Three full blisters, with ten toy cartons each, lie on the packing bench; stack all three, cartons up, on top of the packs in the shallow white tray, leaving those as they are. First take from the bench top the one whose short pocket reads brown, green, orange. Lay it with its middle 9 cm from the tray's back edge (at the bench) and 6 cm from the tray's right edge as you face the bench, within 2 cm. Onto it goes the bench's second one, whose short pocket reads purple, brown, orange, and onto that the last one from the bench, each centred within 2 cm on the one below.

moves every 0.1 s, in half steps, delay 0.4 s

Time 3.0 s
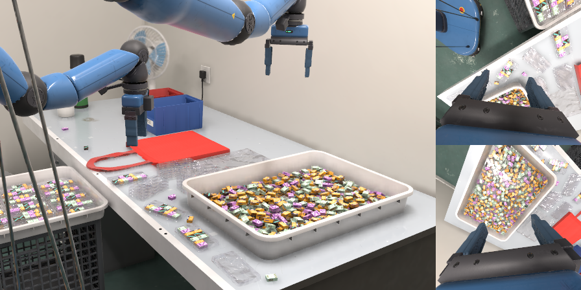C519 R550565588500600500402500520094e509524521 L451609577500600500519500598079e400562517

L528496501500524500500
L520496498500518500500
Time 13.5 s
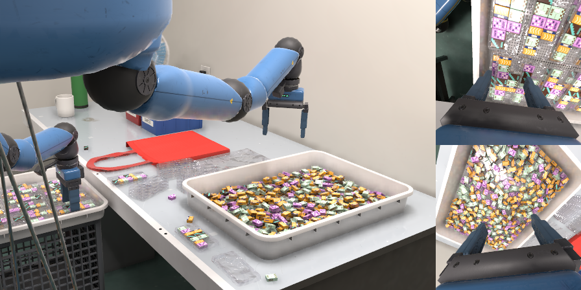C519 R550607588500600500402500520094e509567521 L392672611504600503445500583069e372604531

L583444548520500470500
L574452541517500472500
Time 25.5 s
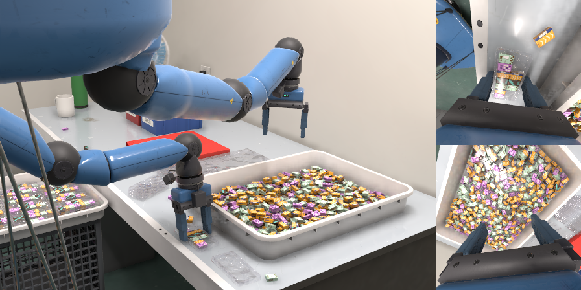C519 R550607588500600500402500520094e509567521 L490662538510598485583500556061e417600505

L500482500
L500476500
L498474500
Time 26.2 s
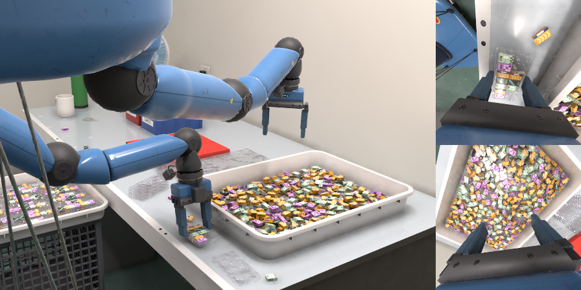C519 R550607588500600500402500520094e509567521 L490657539510598486583500556061e416600505

L427494520500474502500
L413498524500468502500
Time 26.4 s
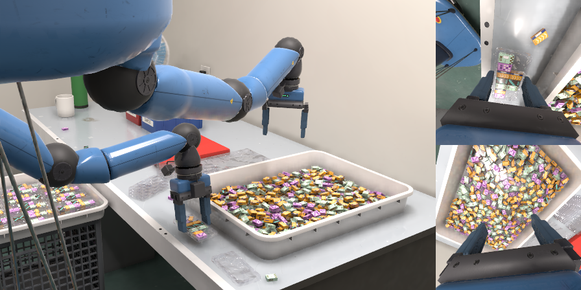C519 R550607588500600500402500520094e509567521 L488654539511598486581499558061e415601504

L406498527500466500500
L404498527500466500500
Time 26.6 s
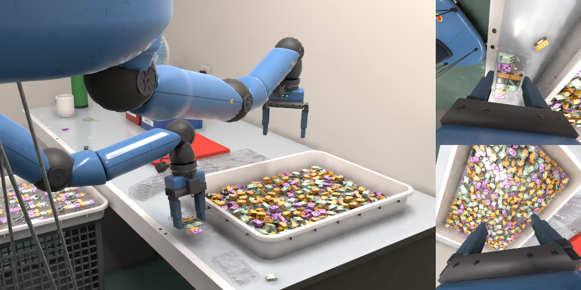C519 R550607588500600500402500520094e509567521 L483653541511598487578499563061e411605504

L404500529498466502500
L405502533498464502500
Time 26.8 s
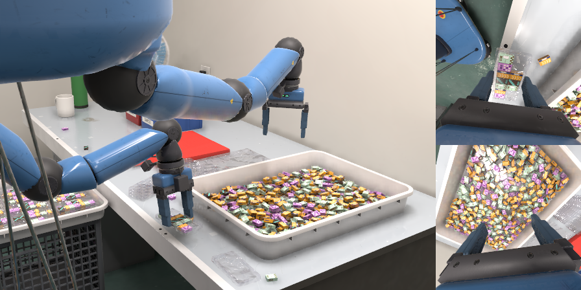C519 R550607588500600500402500520094e509567521 L474653543513599488569500572061e404611503

L411504538500464500500
L414506542500466500500
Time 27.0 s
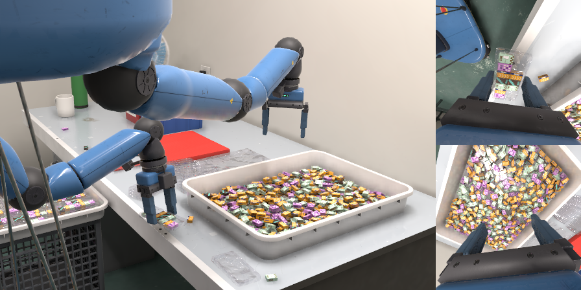C519 R550607588500600500402500520094e509567521 L463652546515598490559499581061e396616501

L418506549500466502500
L421508555500464502500
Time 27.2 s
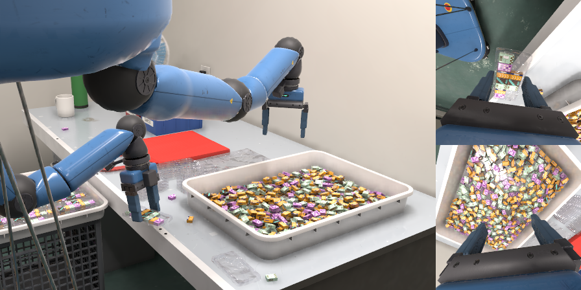C519 R550607588500600500402500520094e509567521 L452652550516598492547500588061e390619501

L425512560500464500500
L428514562502466500500
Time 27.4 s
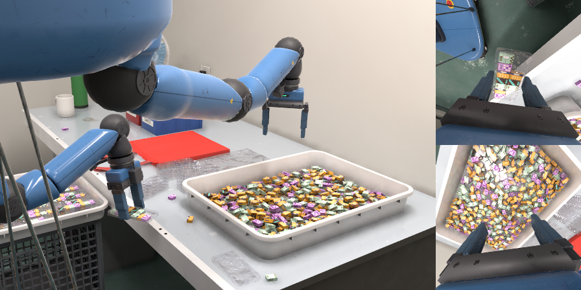C519 R550607588500600500402500520094e509567521 L440653556517598494532500595061e385621500

L430514564502466502500
L432514569500464500500
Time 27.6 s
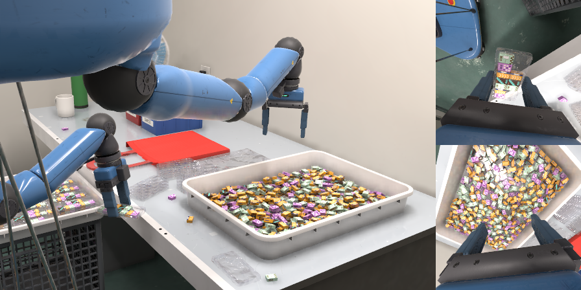C519 R550607588500600500402500520094e509567521 L434654561517598496522500598061e381622501

L433514571500464500500
L437516575502464500500
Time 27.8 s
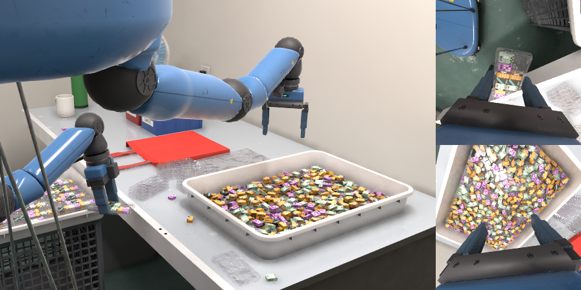C519 R550607588500600500402500520094e509567521 L426656568518598498509500600061e378622502

L439516577502464500500
L438518579500466500500
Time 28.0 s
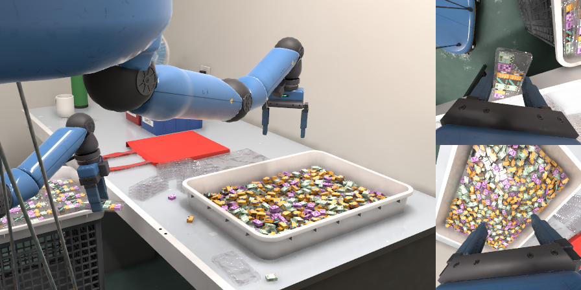C519 R550607588500600500402500520094e509567521 L416658577518598501491501600061e375621505

L440518580500466502500
L445518578502466502500
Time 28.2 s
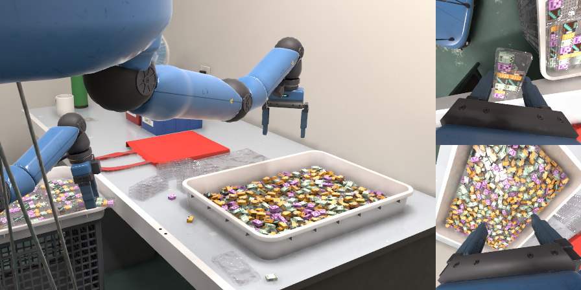C519 R550607588500600500402500520094e509567521 L409660586517598504477500597061e374620509

L454516569502472500500
L463512556502478500500
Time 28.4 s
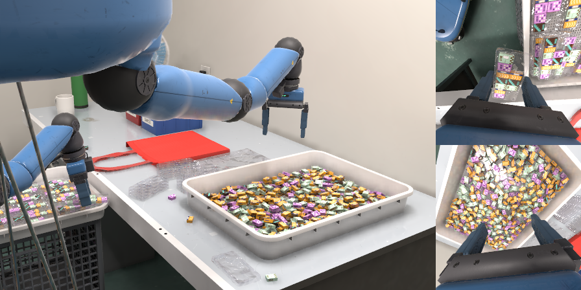C519 R550607588500600500402500520094e509567521 L404662593517598505468501595061e372617514

L475506537502484500500
L486502518502490500500
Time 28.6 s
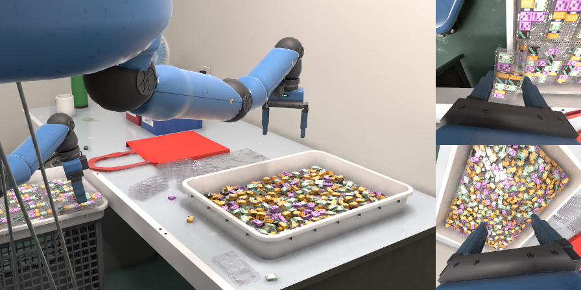C519 R550607588500600500402500520094e509567521 L398664601515599507456501590061e371614520

L495500509
L498500504
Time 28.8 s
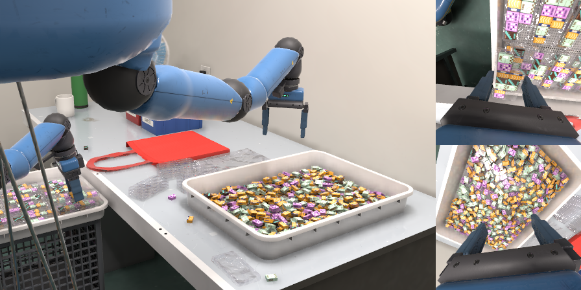C519 R550607588500600500402500520094e509567521 L394665608515599509448500585061e369610525

hold
hold
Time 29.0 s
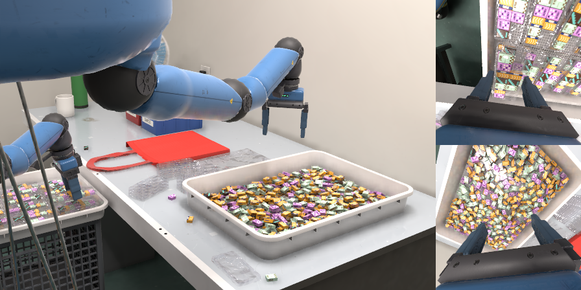C519 R550607588500600500402500520094e509567521 L392666610514598510445500583061e369609526

hold
L500508498
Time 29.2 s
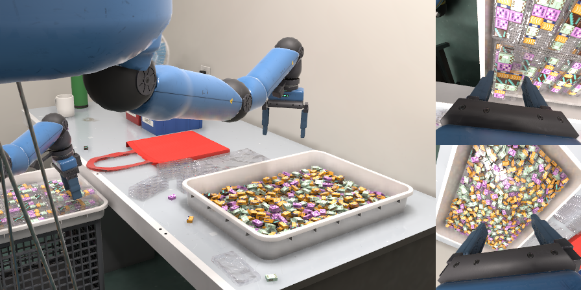C519 R550607588500600500402500520094e509567521 L392666611514598510444500583061e369609526

L500518498498500500500
L500524498
L500522500
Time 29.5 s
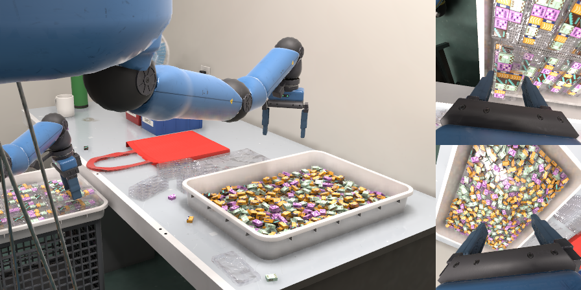C519 R550607588500600500402500520094e509567521 L392666611514598510444500583061e369609526

L500518500
L500512500500500500510
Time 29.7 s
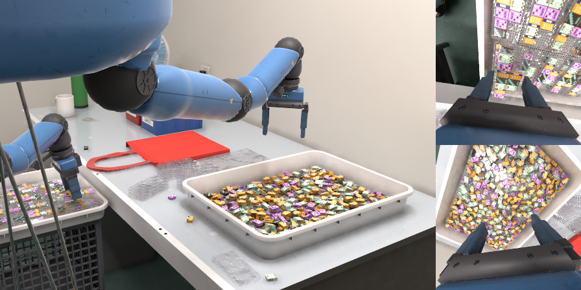C519 R550607588500600500402500520094e509567521 L392668611514598510444500583061e369609527

L500504500502500500508
hold
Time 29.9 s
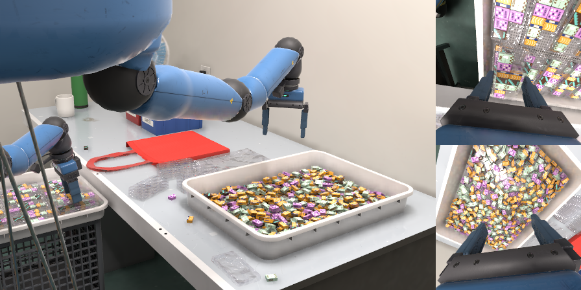C519 R550607588500600500402500520094e509567521 L392670611514599509444501583061e369609527

hold
hold
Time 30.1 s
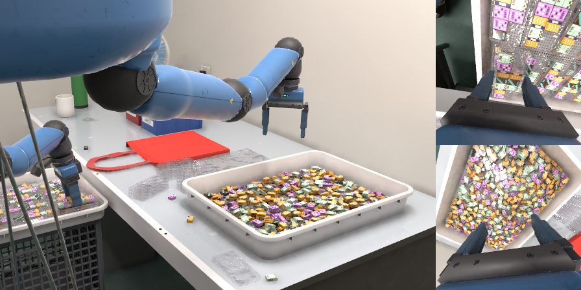C519 R550607588500600500402500520094e509567521 L392673611514599509444501583061e369608527

hold
hold
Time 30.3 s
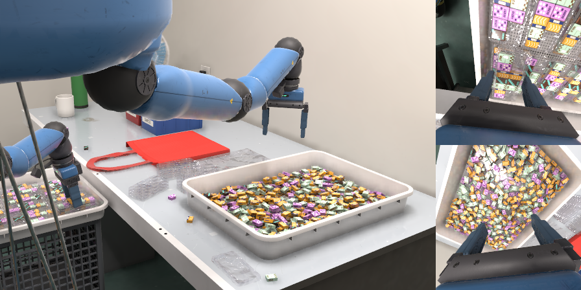C519 R550607588500600500402500520094e509567521 L392673611514598510444500583061e369609527

hold
L500488500
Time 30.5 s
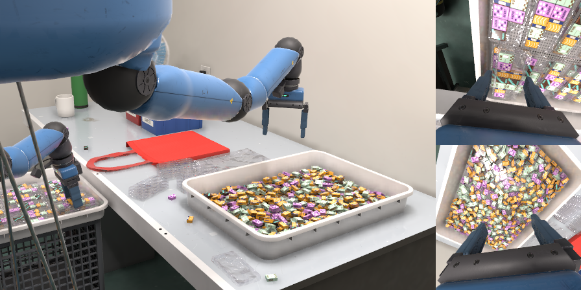C519 R550607588500600500402500520094e509567521 L392673611514598510444500583069e369609527

L498472500
L498448498
L499428494498500500510
L498416486
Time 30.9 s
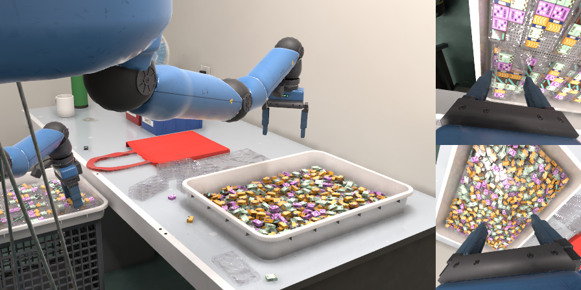C519 R550607588500600500402500520094e509567521 L392672611514598510444500583069e369609527

L495414475500500500521
L492420465
